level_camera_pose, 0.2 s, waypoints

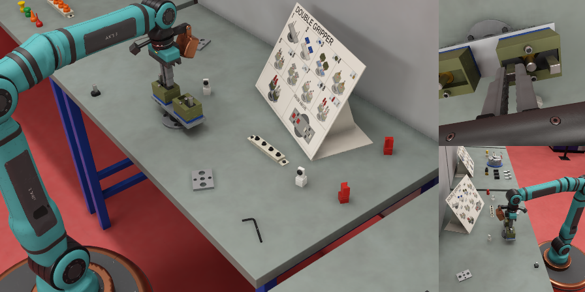R -235 996 1607, 0 100 0, -57 0 82, 10. Base. Camera 1119, -5 62 79, 100 8 0
R441749652500600500443500582010 B500500500

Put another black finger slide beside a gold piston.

R441749652500600500443500582013 B500501500
